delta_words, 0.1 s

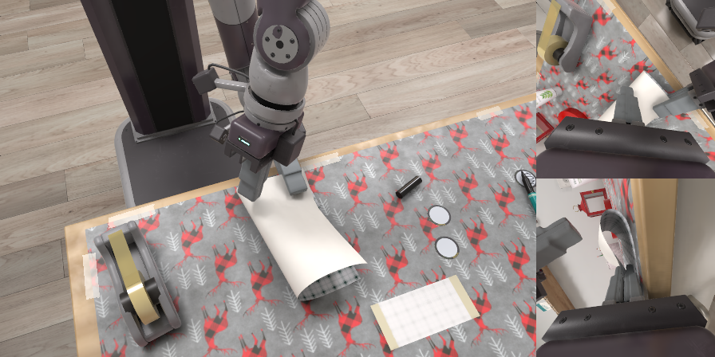R 50 557 318, 32 16 -93, -5 99 15, 6. L -17 495 280, -21 94 -28, 54 35 76, 0. Camera 573, 1 86 51, 100 -1 0

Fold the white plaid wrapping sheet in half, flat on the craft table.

R left 1 down 7 away 1 tipaway 1 tipleft 1 L right 0
